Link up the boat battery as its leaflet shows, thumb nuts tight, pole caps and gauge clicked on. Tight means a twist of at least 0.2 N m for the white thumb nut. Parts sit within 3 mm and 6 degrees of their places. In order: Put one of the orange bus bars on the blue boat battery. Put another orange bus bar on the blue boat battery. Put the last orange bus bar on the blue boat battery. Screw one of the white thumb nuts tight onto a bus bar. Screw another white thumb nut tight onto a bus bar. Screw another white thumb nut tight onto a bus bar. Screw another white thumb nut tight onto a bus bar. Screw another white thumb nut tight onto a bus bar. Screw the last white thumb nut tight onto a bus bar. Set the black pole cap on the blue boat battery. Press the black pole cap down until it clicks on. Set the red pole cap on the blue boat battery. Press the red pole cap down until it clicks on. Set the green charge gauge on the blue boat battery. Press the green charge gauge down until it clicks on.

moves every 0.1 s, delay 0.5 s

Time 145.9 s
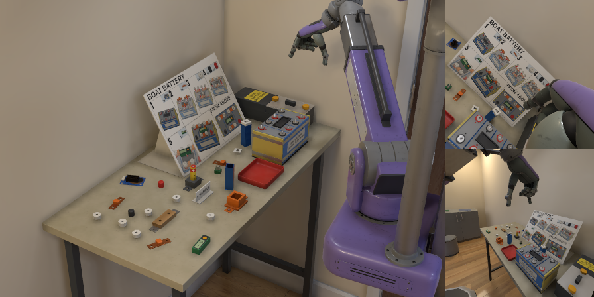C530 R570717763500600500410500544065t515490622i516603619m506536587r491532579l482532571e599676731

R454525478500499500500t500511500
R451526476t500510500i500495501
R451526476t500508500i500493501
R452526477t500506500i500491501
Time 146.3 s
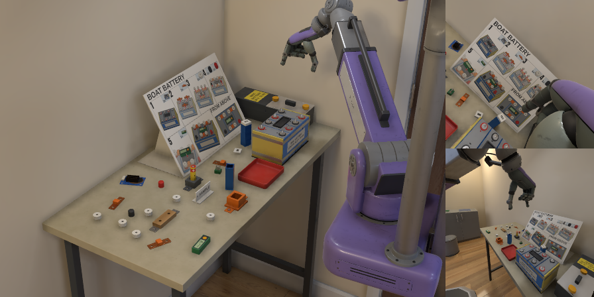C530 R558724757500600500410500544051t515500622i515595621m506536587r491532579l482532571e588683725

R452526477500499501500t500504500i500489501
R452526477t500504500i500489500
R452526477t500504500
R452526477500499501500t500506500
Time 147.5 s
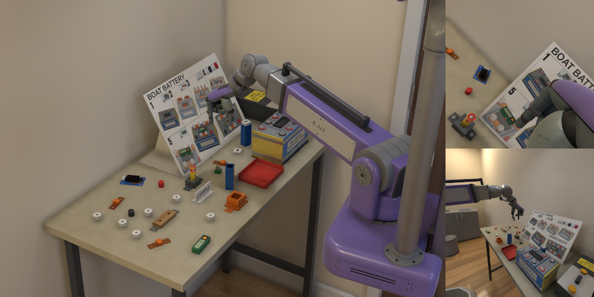C530 R495759728500600500409500541016t515522622i515569623m507536587r491531578l482532571e537712700

R452526477t500499501i500503501m500500501l500500501
R452526478t500502500i500499500m500500499r500500499l501500500
R453526479500499501500t500499500i500503500m500501501r500500501l500501501
R452526478i499503500
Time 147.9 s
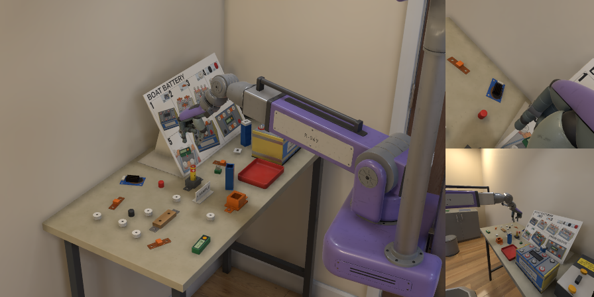C530 R473771718501600500408501539009t515527621i516564622m506536585r491531577l482532569e519721693

R452526478
R457523480
R464519483i500501500
R473515487
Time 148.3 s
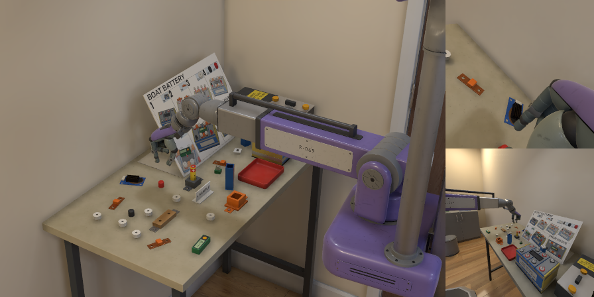C530 R452782708501600500408500538007t516528621i516564622m506536585r492531577l482532569e500731687

R479511490
R487506494
R492503497
R497501499
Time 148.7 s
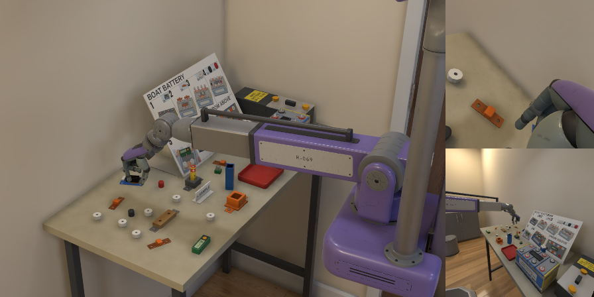C530 R433793699501600500408500538012t515526621i515569623m506537587r491531578l481532570e483740680

hold
hold
hold
hold
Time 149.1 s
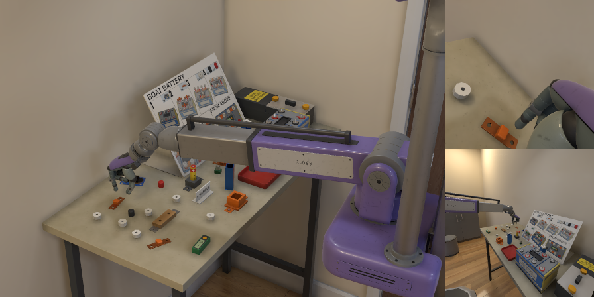C530 R426797696500600500408500538013t515526621i515569623m506537587r491531578l481532570e476743678

R502498500
hold
R502498501
hold
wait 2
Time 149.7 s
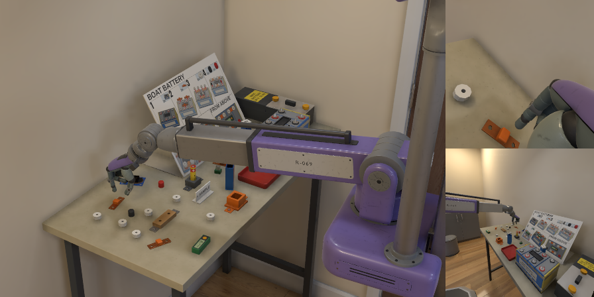C530 R426797696500600500408500538013t515526621i515569623m506537587r491531578l481532570e476744678

R496502501
R491506503
R491511503
R493515503
R496516502
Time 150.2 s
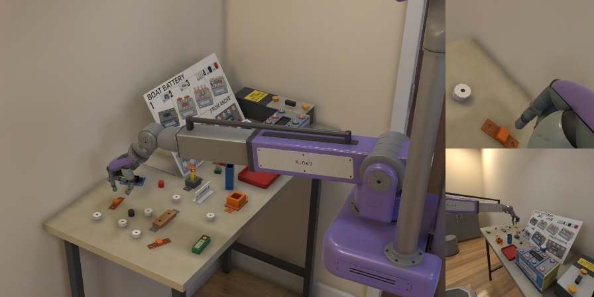C530 R426797696500600500408500538013t515526621i515569623m506537587r491531578l481532570e476743678

R500515501
R501510500
R501505500
R502502500
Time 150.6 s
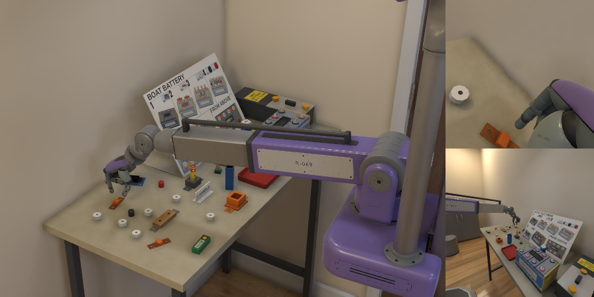C530 R422801697500600500408500538013t515526621i515569623m506537587r491531578l481532570e472748679

R502500500
hold
Rt500502500
Rt500504500i500498500
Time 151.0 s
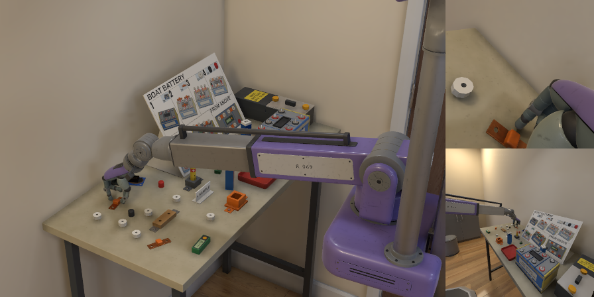C530 R422807697500600500408500538013t515526621i515569623m506537587r491531578l481532570e471752680

hold
R501499500t500503500
Rt500503501i500498500
Ri500498500
Rt499503500i500497500
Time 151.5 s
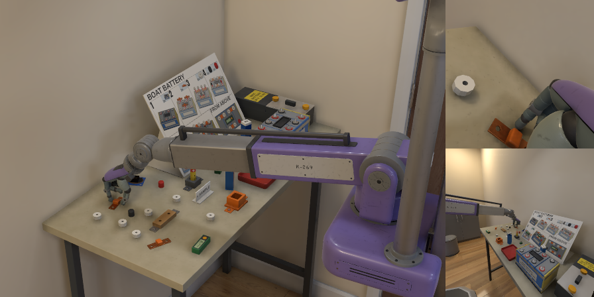C530 R422807697500600500408500538011t515527621i515569623m506537587r491531578l481532570e472752680

Rt500505500i501497500
Rt500505500i501495500
Rt500503499i500496500r500500499
Rt501508497i501491499m500498497r500499497l501499498
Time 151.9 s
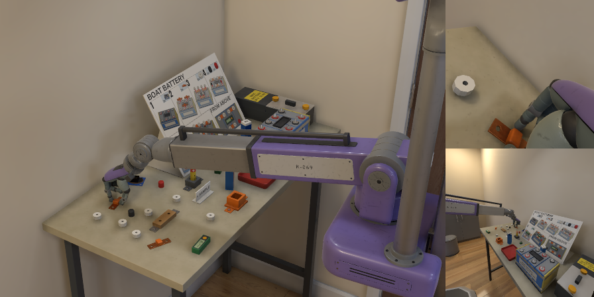C530 R422807697500600500408500538006t515531622i515566623m506537587r491531578l481532570e471752680

Rt502513494i502487497m500498496r500499496l502499496
R501496500t502514494i502487497m500498496r500499496
R501490500t502515495i502486497m500498496r500499496l502500496
R501484500t501514495m500498496r500499496l502499496
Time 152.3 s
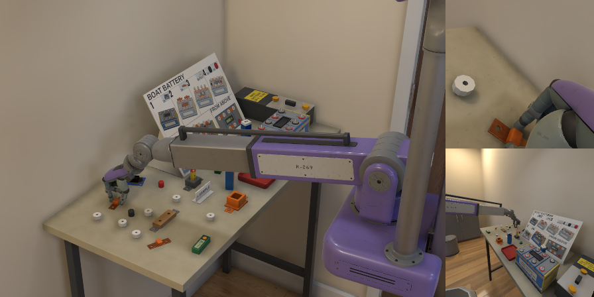C530 R422807697500600500408500538004t515533623i516565623m506537587r491531578l481532570e472752680

R501480500i502485496m501499496r500499496l501499496
R501483500i502487497m501499496r500499496l501499496
R501491500m500499496r500499496l501499496
Rt502515495m500499496r500499496
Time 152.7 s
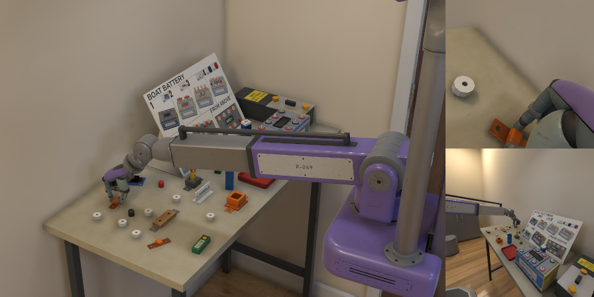C530 R422806697500600500408500538001t515534622i516564623m506534583r492530574l483531566e472751679

Rm500499496r500499496l500500498
Rm500499496r500499496
R504493502
R509484504m500500497r500500497l500501499
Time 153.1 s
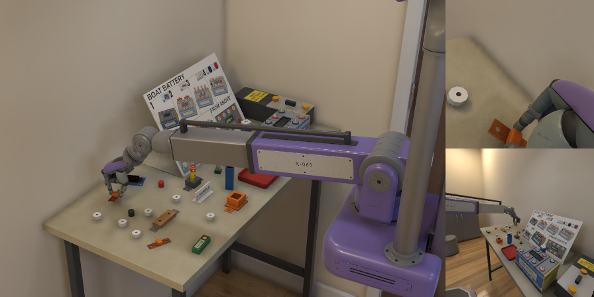C530 R422800697500600500408500538000t515533622i516563622m507533578r492529570l484530561e472746679

R518476510
R531474518500501500500
R543476524
R550481528500502500500m500500499r500501498
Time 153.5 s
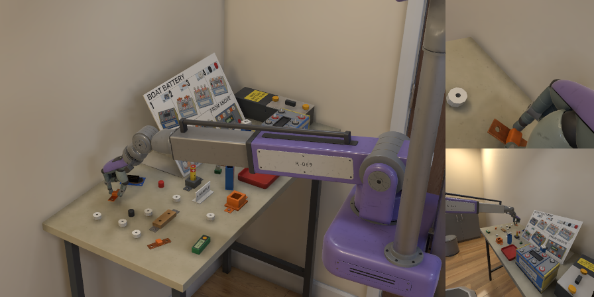C530 R422799697500600500408500538000t515533622i516563622m507532573r492528567l483530558e472745680

R553485530
R554487530500502500500
R554489530500503499500
R554490530500503499500
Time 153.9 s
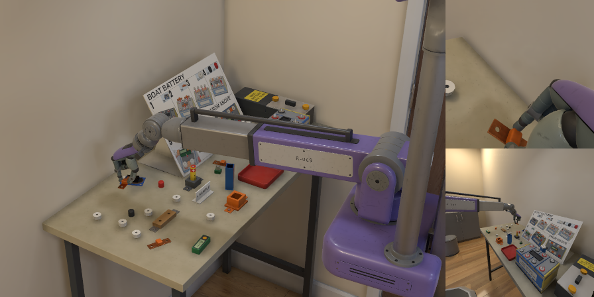C530 R434789704500600500408500539000t515533622i516563622m507532571r492528565l483531557e484737685

R554490531
R555490531500502500500
R554490531500503499500t503515495r499500498
R554490531500504499500
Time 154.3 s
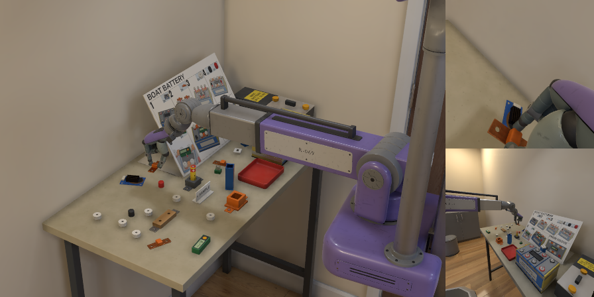C530 R457783717500600500409500542000t515533622i516563622m507532570r492529564l483531557e504732693

R554490530500503499500
R555490531500503499500
R554490531500503499500
R553490530500503500500
